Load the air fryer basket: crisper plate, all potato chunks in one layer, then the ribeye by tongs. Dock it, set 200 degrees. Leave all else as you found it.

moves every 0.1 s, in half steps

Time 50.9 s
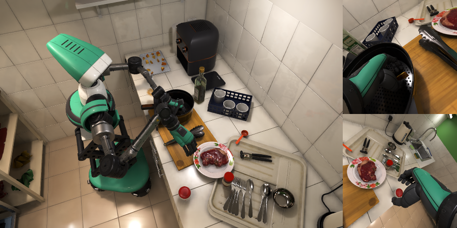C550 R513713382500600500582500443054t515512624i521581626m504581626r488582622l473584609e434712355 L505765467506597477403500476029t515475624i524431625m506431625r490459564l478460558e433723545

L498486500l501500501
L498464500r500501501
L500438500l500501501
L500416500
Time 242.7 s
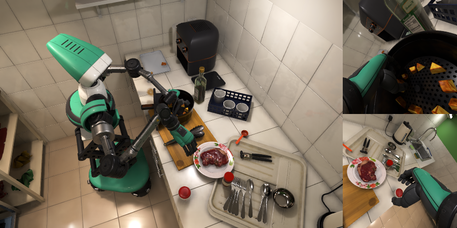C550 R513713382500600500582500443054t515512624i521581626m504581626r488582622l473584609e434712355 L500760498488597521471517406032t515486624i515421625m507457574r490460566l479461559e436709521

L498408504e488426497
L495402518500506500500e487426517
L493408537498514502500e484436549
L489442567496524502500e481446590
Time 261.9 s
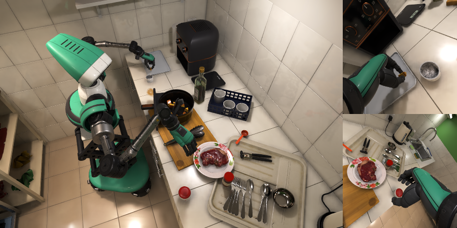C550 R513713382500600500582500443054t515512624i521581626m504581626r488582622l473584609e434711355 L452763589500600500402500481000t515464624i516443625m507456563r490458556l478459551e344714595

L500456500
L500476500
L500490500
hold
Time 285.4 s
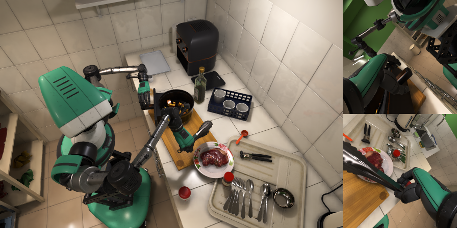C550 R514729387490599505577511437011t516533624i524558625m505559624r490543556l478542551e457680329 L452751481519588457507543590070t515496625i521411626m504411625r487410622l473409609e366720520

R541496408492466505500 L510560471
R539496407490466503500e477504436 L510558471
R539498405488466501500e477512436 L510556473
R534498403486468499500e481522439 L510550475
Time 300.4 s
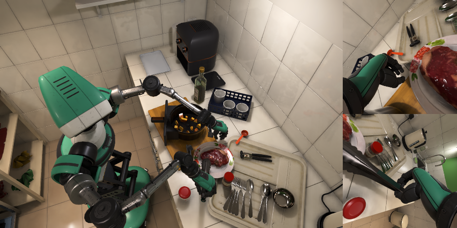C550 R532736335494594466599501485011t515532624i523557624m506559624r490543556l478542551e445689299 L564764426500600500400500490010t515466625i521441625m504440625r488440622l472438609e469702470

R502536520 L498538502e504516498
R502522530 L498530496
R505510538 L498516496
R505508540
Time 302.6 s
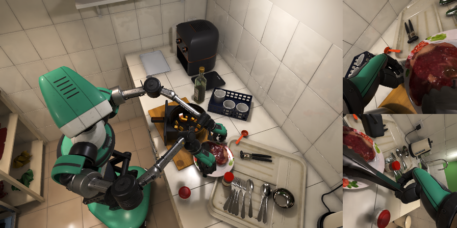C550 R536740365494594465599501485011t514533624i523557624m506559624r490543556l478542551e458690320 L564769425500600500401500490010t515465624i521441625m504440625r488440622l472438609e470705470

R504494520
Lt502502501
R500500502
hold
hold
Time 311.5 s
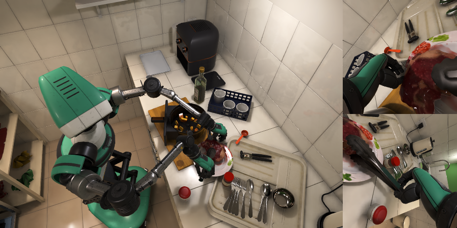C550 R534741358492593465599504488011t516532624i522558625m506557624r490543556l478542551e456689315 L564769426500600500401500490010t515466624i521441625m504440625r488440622l472438609e470705470

hold
hold
R510502495502500500500
R523504486504502498500
R532506477504504496500
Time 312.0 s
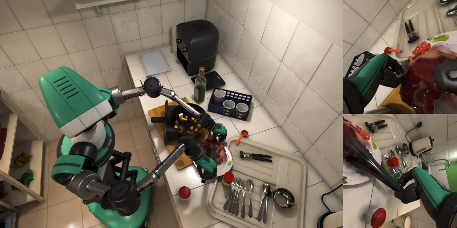C550 R537741356492594466599503486011t514532624i523558625m506557624r490543556l478542551e456690315 L564769426500600500401500490010t515466625i521441625m504440625r488440622l472438609e470705470

R532506471506504494500e500506494
R521506464506502494500e493502483
R509504459
R501500460502500498500 Lt501501500
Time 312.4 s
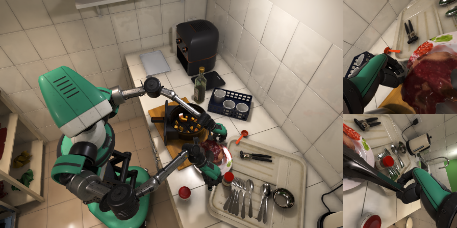C550 R541742349495595468599500484010t510533623i523557625m506559625r490543556l478542551e455691312 L564769425500600500401500490011t518466625i521441625m504440625r488440622l472438609e470705470

R497502462502500500500t499521492i498488495m500491497 Lt499500500
R496500474 Lt498500500
Rt502521493 Lt498499500
hold
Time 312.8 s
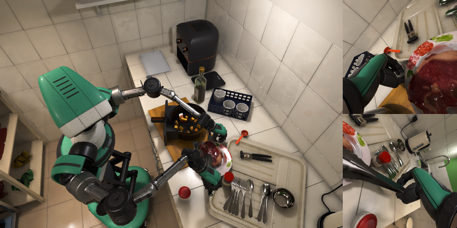C550 R541743345495595469599500484010t510533623i523556625m507559625r490543556l478542551e453692308 L564769425500600500401500490010t516466625i521441625m504440625r488440622l472438609e470705470

hold
Rt503522492 Lt499500500
hold
R500490498
R500480496
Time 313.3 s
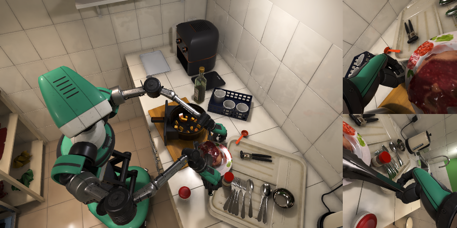C550 R541742345495595469599500484010t511533623i523557625m507559625r490543556l478542551e453692308 L564769425500600500401500490010t515466625i521441625m504440625r488440622l472438609e470705470

R498470494502500500500t504522492
R497468492
R497470492
R498474494
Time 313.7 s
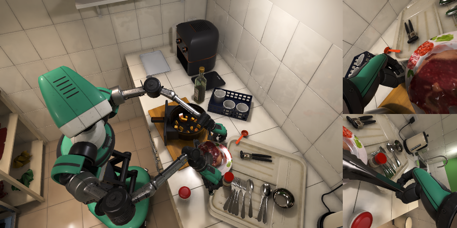C550 R540736343495595469599500484010t511533623i523556625m507560625r490543556l478542551e452690307 L564769425500600500401500490010t515466625i521441625m504440625r488440622l472438609e470705470

R500482496t505522492i498488495m498490496
hold
Rt506522492
hold
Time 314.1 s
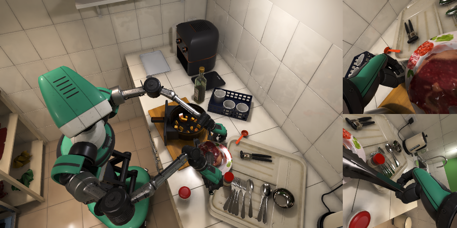C550 R540734343495595470599500484010t512533624i524556625m506559625r490543556l478542551e452690307 L564769425500600500401500490010t515466625i521441625m504440625r488440622l472438609e470705470

R498498500
hold
Rt506523492
hold
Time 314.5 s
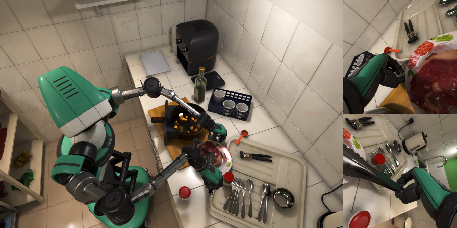C550 R540734343495595469599500484010t513532624i524557625m506559625r490543556l478542551e452690307 L564769425500600500401500490010t515466625i521441625m504440625r488440622l472438609e470705470

hold
R499500488498500498500
R500502472496502498500e491498489
R501508464496502498500e489496487
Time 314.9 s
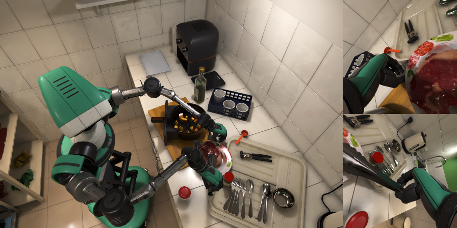C550 R540735340495595468599499483011t514532624i524557625m506559625r490543556l478542551e451689306 L564769425500600500401500490010t515466625i521441625m504440625r488440622l472438609e470705470

R503514464e493504487
R506520473496500500500
R505524488t506523491i497487494
R504518502496500500500
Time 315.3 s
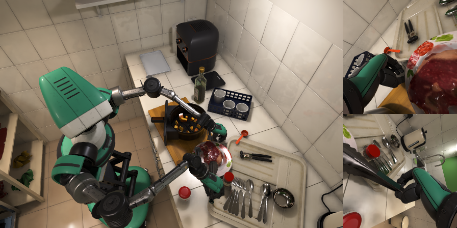C550 R541739334495594465599499483011t514532624i523557625m506559625r490543556l478542551e451691304 L564769425500600500401500490010t515466625i521441625m504440625r488440622l472438609e470705470

R501514508
R501510514
R501510518502500500500
R502510522504500500500
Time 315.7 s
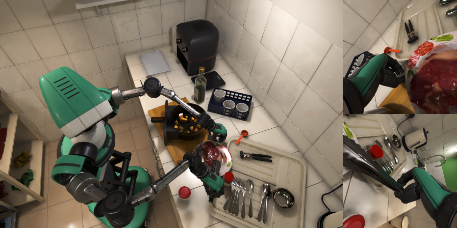C550 R542742337495593465599499483010t515533624i523558625m506558624r490543556l478542551e452692306 L564769425500600500401500490010t515466625i521441625m504440625r488440622l472438609e470705470

R502512522506500498500
R504512524508500497500
R504512524510500499500
R504512524510500499500
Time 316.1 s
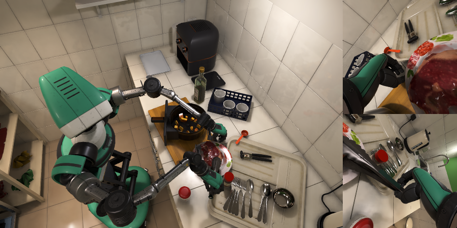C550 R543744342496595470599499483010t515533624i523558625m506558624r490543556l478542551e453693307 L564769425500600500401500490010t515466625i521441625m504440625r488440622l472438609e470705470

R504512526510500497500
R502508520
R499504510504500500500
hold
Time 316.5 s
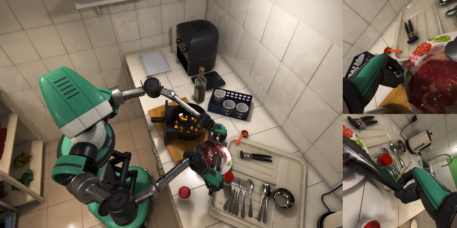C550 R543746346497597474598498483010t515532624i523558625m506558624r490543556l478542551e454695308 L564769425500600500401500490010t515466625i521441625m504440625r488440622l472438609e470705470

hold
hold
hold
R510500499500492500500t503523491
R522500498500486500500 Lt501500499
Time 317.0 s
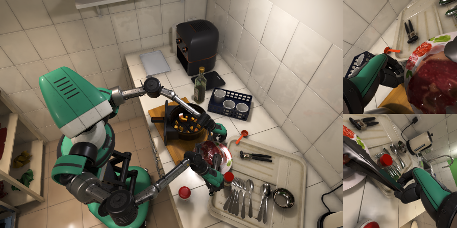C550 R545747345498597474599499486010t515532624i523558625m506558624r490543556l478542551e454695308 L564769425500600500401500490010t515465625i521441625m504440625r488440622l472438609e470705470

R528502500500480500500e504502504
R529502506502480500500
R523502514502482498500 Lt500501501
R518506523502484498500
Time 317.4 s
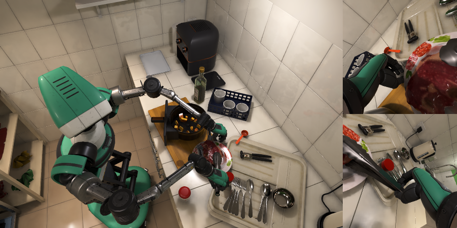C550 R550747347501597475600498499010t515532624i523557625m506558624r490543556l478542551e456696309 L564769425500600500401500490010t514465624i521441625m504440625r488440622l472438609e470705470

R512502529502488500500
R506500530502492500500
R504498520 Lt501501500
R501498508
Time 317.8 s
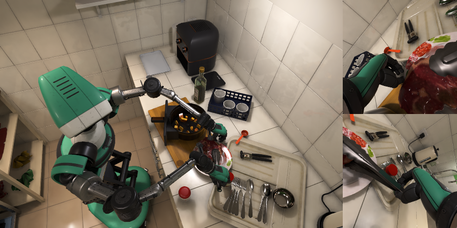C550 R552747351503597475600498504010t515532624i523557625m506558624r490543556l478542551e457697312 L564769425500600500401500490010t514466624i521441625m504440625r488440622l472438609e470705470

hold
R498500502 Lt502501500
hold
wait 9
R497500492502502500500 Lt502501501
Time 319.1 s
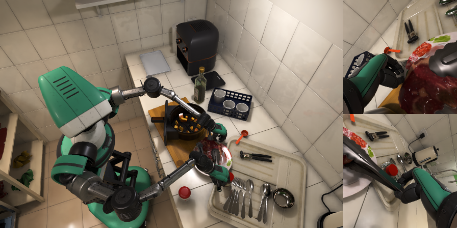C550 R552748352503597475600498504010t515532624i523557625m506558624r490543556l478542551e457697312 L564769425500600500401500490010t515466624i521441625m504440625r488440622l472438609e470705470

R497504484
R494506476504502500500
R494504476504502500500
R495502482
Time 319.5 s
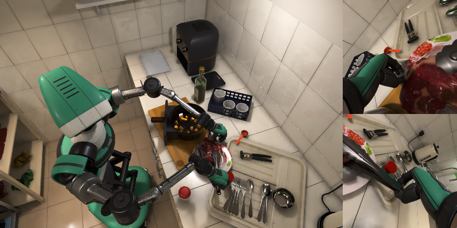C550 R551749348503597478600498503010t515533624i523557625m506558624r490543556l478542551e456698308 L564769425500600500401500490011t516466625i521441625m504440625r488440622l472438609e470705470

Lt499500500
hold
Lt499499499
hold
hold
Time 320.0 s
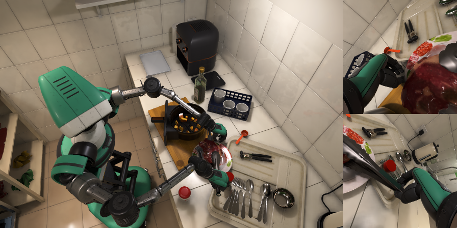C550 R551749347503597478600498503010t515533624i523558625m506558624r490543556l478542551e455698308 L564769425500600500401500490010t516466624i521441625m504440625r488440622l472438609e470705470

R480496496500508500500
R459494491502516500500e482484477
R449496484502516500500t503522492
R446498482502514500500
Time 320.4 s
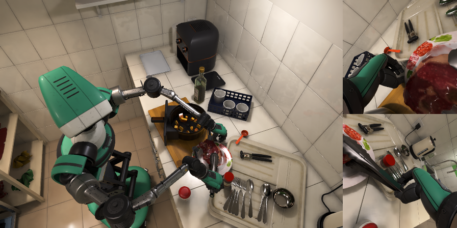C550 R543749345501598479600497493010t516532624i523558625m506558624r490543556l478542551e452696304 L564769425500600500401500490010t515465624i521441625m504440625r488440622l472438609e470705470

R452500480500510500500
R460498479500506500500
R472498478
R482500481500498502500
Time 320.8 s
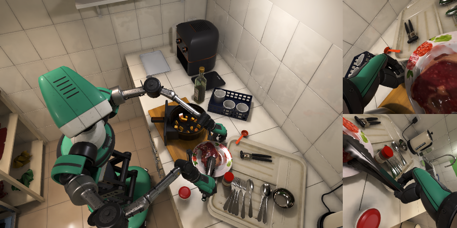C550 R535749340501598479599497489010t516532624i523558625m506557624r490543556l478542551e447696297 L564769425500600500401500490010t515465624i521441625m504440625r488440622l472438609e470705470

R491500489t501523492
hold
hold
hold
R512492503498504502500
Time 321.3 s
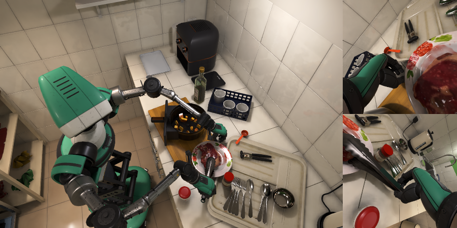C550 R535749339500598479599498490010t516532624i523558625m506557624r490543556l478542551e446696296 L564769425500600500401500490010t515465624i521441625m504440625r488440622l472438609e470705470

R527482506496510504500t500523491
R533472509492512505500
R531462510488508503500e526476546
R518456505490502503500
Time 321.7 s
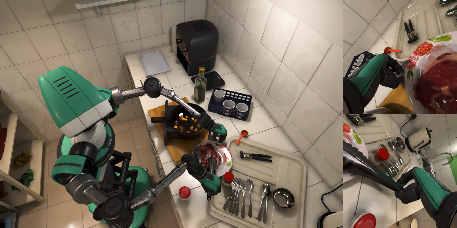C550 R541744341495596474599500483010t514533624i523557625m506559625r490543556l478542551e451693304 L564769425500600500401500490010t515465624i521441625m504440625r488440622l472438609e470705470

R508452495492500501500
R501456490496498500500
R501462488498498498500
R501476492
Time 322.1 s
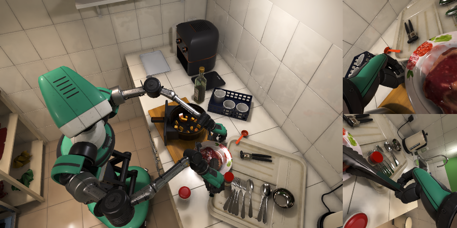C550 R542736340495595470599500483011t514533624i523558625m506559624r490543556l478542551e452690306 L564769425500600500401500490010t515465624i521441625m504440625r488440622l472438609e470705470

hold
hold
hold
hold
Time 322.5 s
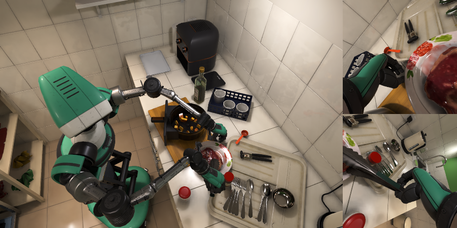C550 R542734339495595469599500484011t514533624i523557625m506559624r490543556l478542551e451690306 L564769425500600500401500490010t515465624i521441625m504440625r488440622l472438609e470705470

R506498520498494500500
R511498539492490503500
R514494555488490503500t503522492m500490495
R513488561484492503500e525486560
